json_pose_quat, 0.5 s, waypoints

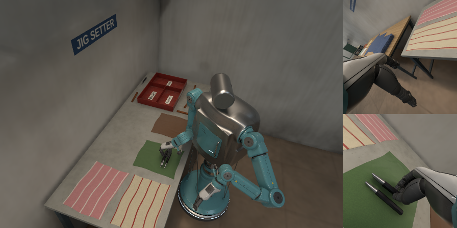R 349 -168 40, 0 0 -100, 60 -80 0, 9, tips 15 35 124, 21 58 125, 5 59 125. L 426 271 162, 0 0 -100, -100 -1 0, 96, tips 15 12 123, 21 -106 124, 4 -106 125. Base. Camera 974 597 1292, -49 -57 -66, -80 60 6
{"right": {"position": [0.349, -0.168, 0.040], "rotation": [0.002, -0.949, -0.316, -0.001], "gripper": 0.009, "thumb": [0.015, 0.035, 0.124], "index": [0.021, 0.058, 0.125], "middle": [0.005, 0.059, 0.125]}, "left": {"position": [0.426, 0.271, 0.162], "rotation": [0.000, 0.710, -0.705, -0.001], "gripper": 0.096, "thumb": [0.015, 0.012, 0.123], "index": [0.021, -0.106, 0.124], "middle": [0.004, -0.106, 0.125]}, "base": [0.000, 0.000, 0.000]}

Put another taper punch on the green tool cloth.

{"right": {"position": [0.347, -0.166, 0.031], "rotation": [-0.003, -0.952, -0.308, 0.000], "gripper": 0.000, "thumb": [0.016, 0.053, 0.118], "index": [0.020, 0.046, 0.121], "middle": [0.004, 0.052, 0.122]}, "left": {"position": [0.425, 0.271, 0.163]}}
